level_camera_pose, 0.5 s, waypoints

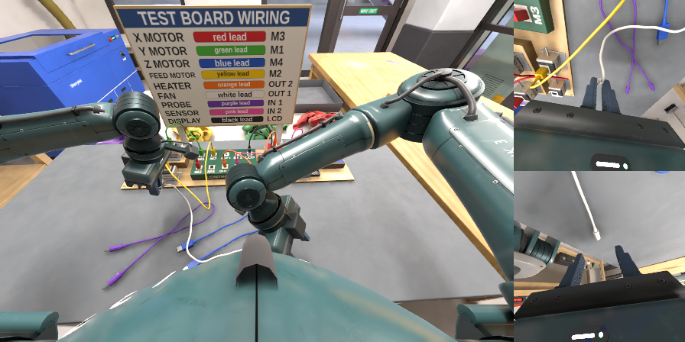R 94 394 133, 54 81 -21, 35 1 94, 56. L -254 354 273, -27 96 1, -3 1 -100, 11. Base. Head 0 47. Camera 463, 0 73 68, 100 0 0
R524599283554581479535501594056 L437589318473596501497501400011 B500500500 E500500

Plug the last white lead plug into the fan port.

R526610282554582479535501594028 L437589318473596501497501400000 E501500
